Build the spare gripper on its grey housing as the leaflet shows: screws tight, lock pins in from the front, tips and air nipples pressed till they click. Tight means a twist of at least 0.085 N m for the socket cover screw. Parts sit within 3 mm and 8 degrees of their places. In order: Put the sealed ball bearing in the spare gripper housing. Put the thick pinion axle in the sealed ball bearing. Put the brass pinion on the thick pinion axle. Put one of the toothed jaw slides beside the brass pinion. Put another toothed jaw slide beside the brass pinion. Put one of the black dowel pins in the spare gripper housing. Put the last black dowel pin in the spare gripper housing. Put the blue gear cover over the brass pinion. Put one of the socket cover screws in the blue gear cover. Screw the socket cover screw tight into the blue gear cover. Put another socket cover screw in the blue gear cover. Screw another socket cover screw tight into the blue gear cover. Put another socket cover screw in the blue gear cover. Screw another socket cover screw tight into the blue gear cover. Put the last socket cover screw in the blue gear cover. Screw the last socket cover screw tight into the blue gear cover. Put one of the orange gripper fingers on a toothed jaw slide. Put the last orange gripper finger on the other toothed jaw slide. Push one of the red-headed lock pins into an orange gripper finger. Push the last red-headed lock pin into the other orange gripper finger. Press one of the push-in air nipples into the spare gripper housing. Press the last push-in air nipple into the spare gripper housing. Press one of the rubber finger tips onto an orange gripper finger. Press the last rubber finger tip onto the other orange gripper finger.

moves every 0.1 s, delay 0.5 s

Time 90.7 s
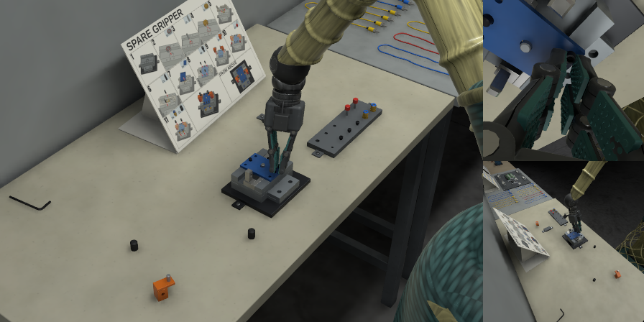C539 R525771580488595472594501466008e575623534

R500500505500543499510
R500500502500520500509
hold
hold
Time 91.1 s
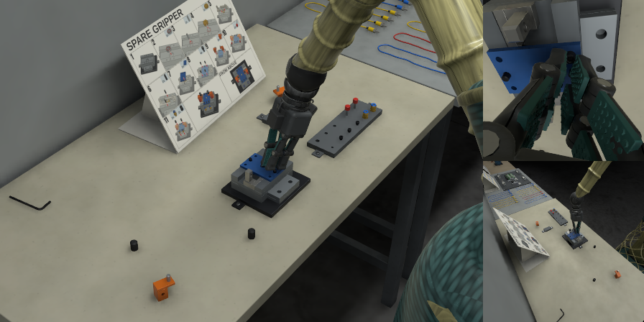C539 R522771582472595489537500407008e570619526

R499501498500488499500
R499500495500465499500
R501499494500450500500
R503500494499446500500
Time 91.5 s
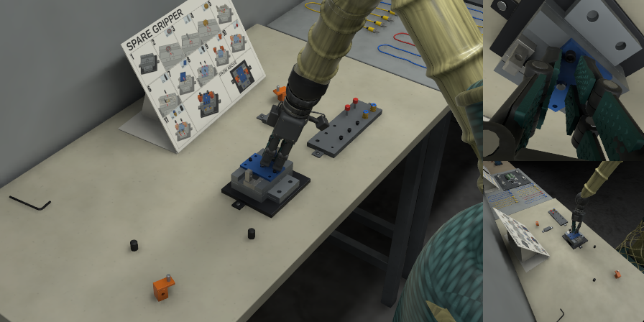C539 R522770585470595506479500402017e562618516

R503499494499445500500e513508523
R503499494500445500500
R504499495500445500500
R507500497500446500500
